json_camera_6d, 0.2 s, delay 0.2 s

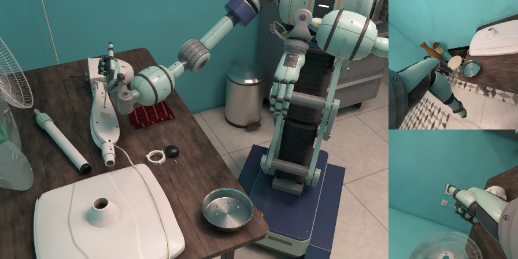R -353 -246 1409, -88 -46 8, 35 -55 76, 0, tips 69 93 80, 22 40 61, 5 39 59, -12 36 54. L 244 -89 1174, 0 77 64, 37 -59 71, 96, tips 15 12 123, 21 -106 124, 4 -106 125, -13 -107 122. Camera 982, 0 -77 -64
{"right": {"position": [-0.353, -0.246, 1.409], "rotation": [0.307, -0.697, -0.648, 0.352, -0.549, 0.758], "gripper": 0.000, "thumb": [0.069, 0.093, 0.080], "index": [0.022, 0.040, 0.061], "middle": [0.005, 0.039, 0.059], "ring": [-0.012, 0.036, 0.054]}, "left": {"position": [0.244, -0.089, 1.174], "rotation": [-0.927, -0.237, 0.290, 0.374, -0.592, 0.714], "gripper": 0.096, "thumb": [0.015, 0.012, 0.123], "index": [0.021, -0.106, 0.124], "middle": [0.004, -0.106, 0.125], "ring": [-0.013, -0.107, 0.122]}}

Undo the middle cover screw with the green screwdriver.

{"right": {"position": [-0.353, -0.230, 1.393], "rotation": [0.358, -0.704, -0.614, 0.040, -0.645, 0.763], "gripper": 0.000, "thumb": [0.064, 0.096, 0.080], "index": [0.022, 0.044, 0.057], "middle": [0.005, 0.043, 0.053], "ring": [-0.013, 0.039, 0.049]}, "left": {"position": [0.243, -0.088, 1.174], "rotation": [-0.927, -0.236, 0.291, 0.374, -0.592, 0.714], "gripper": 0.096, "thumb": [0.015, 0.012, 0.123], "index": [0.021, -0.106, 0.124], "middle": [0.004, -0.106, 0.125], "ring": [-0.013, -0.107, 0.122]}}
